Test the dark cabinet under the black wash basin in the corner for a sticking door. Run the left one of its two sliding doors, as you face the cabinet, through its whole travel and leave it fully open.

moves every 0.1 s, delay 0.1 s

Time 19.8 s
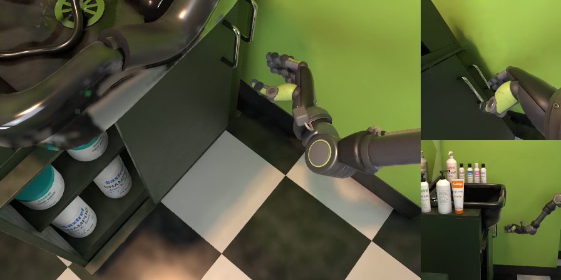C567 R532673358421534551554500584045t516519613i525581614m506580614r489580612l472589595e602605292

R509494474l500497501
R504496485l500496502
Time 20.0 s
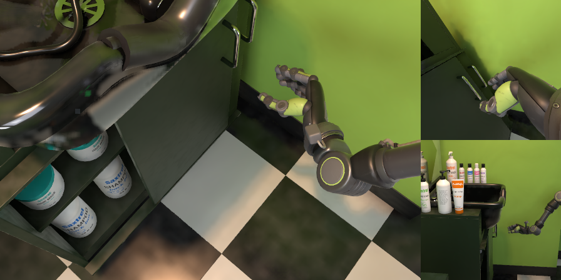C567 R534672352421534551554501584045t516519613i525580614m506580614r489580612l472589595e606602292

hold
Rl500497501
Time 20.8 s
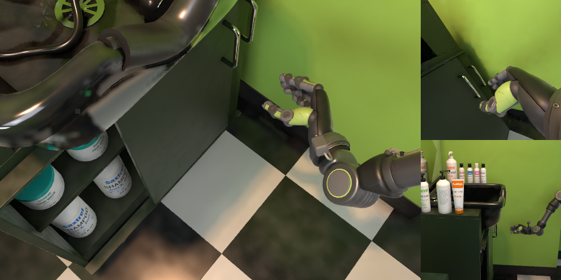C567 R536671347421534550554500584045t516519613i525580614m506580614r489580612l472581598e608601292

hold
hold
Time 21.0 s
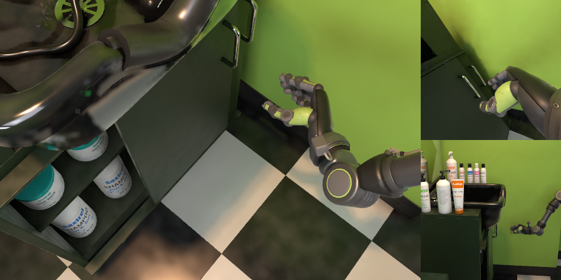C567 R536671347421534550554500584045t516519613i525580614m506580614r489580612l472581598e608601292

hold
hold
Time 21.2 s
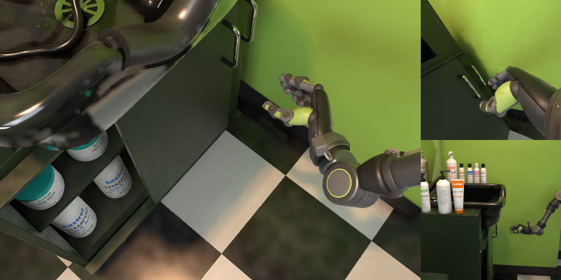C567 R536671347421534550554500584045t516519613i525580614m506580614r489580612l472581598e608601292

hold
hold
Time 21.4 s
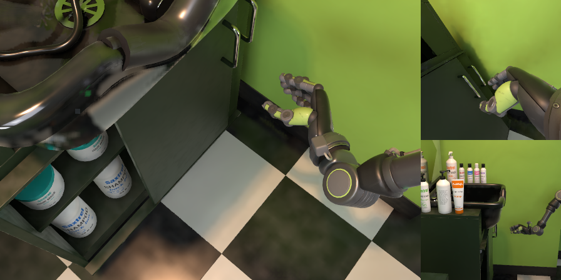C567 R536671347421534550554500584045t516519613i525580614m506580614r489580612l472581598e608601292

done
